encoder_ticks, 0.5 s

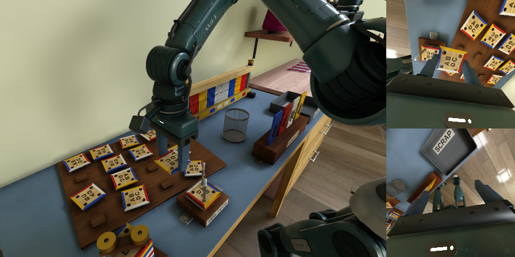R joints 113 35 -86 104 -67 102 -108, 400 -116 301, 0 0 -100, 0 -100 0, 110. L joints 128 16 101 122 -114 -54 -8, 151 545 136, 1 1 -100, 88 48 1, 58. Torso joints 410. Base. Camera -196 607 439, 81 -25 -53, -29 -96 2
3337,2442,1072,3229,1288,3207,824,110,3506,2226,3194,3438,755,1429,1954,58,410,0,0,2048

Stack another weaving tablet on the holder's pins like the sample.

3338,2443,1073,3228,1289,3208,823,110,3563,2262,3100,3523,738,1452,1838,48,409,0,0,2048
